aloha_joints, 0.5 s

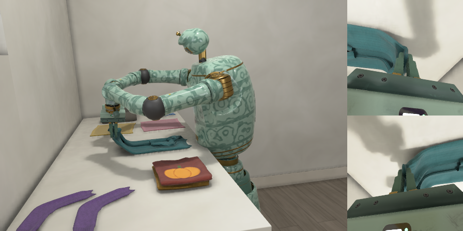R joints 108 22 -99 82 -110 89 -57, 582 -72 906, 7 14 -99, -100 0 -7, 7. L joints 92 24 -75 86 -136 110 114, 575 81 907, 8 -15 -99, 100 0 8, 9. Torso joints 238. Base. Camera 464 1466 1282, -13 -97 -22, -99 14 -6
[1.600, 0.418, -1.304, 1.496, -2.368, 1.919, 1.989, 0.08, 1.879, 0.388, -1.724, 1.436, -1.916, 1.557, -1.001, 0.07, 0.238, 0.000, 0.000, 0.000]

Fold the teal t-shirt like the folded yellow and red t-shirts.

[1.629, 0.483, -1.283, 1.705, -2.394, 1.967, 2.099, 0.06, 1.945, 0.463, -1.704, 1.651, -1.959, 1.570, -0.860, 0.06, 0.238, 0.000, 0.000, 0.000]
